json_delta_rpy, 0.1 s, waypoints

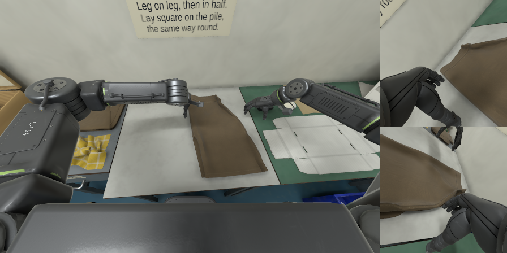R 514 -316 854, -3 -10 -99, 52 85 -10, 75, tips 13 -5 105, 18 83 105, 3 83 105, -10 83 102, -23 81 89. L 524 13 890, 0 0 -100, -99 15 0, 75, tips 13 5 104, 18 -83 106, 3 -83 105, -11 -83 102, -23 -82 89. Base. Head 0 56. Camera 125 -2 1335, 56 0 -83, 0 -100 0

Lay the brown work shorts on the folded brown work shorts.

{"right": {"position": {"x": -11.1, "y": 10.1, "z": 1.2}, "rotation": {"roll": 1.5, "pitch": -1.1, "yaw": -15.7}, "thumb": {"thumb_x": 0.1, "thumb_y": 0.0, "thumb_z": 0.0}, "index": {"index_x": -0.1, "index_y": -0.1, "index_z": 0.0}, "middle": {"middle_x": 0.0, "middle_y": -0.1, "middle_z": 0.0}, "ring": {"ring_x": 0.0, "ring_y": -0.2, "ring_z": -0.1}, "little": {"little_x": -0.5, "little_y": 1.6, "little_z": -1.4}}, "left": {"position": {"x": -17.5, "y": -11.5, "z": -8.5}, "rotation": {"roll": 0.1, "pitch": 0.0, "yaw": 2.7}, "thumb": {"thumb_x": 0.1, "thumb_y": -0.8, "thumb_z": 0.0}, "index": {"index_x": -0.1, "index_y": -0.3, "index_z": -0.1}, "middle": {"middle_x": 0.1, "middle_y": -0.2, "middle_z": 0.0}, "ring": {"ring_x": 0.0, "ring_y": -0.2, "ring_z": 0.0}, "little": {"little_x": -0.3, "little_y": -1.4, "little_z": -0.7}}, "base": {"forward": 0.0, "left": -0.5, "turn_left": 0.0}, "head": {"pan": -0.2, "tilt": 0.0}}
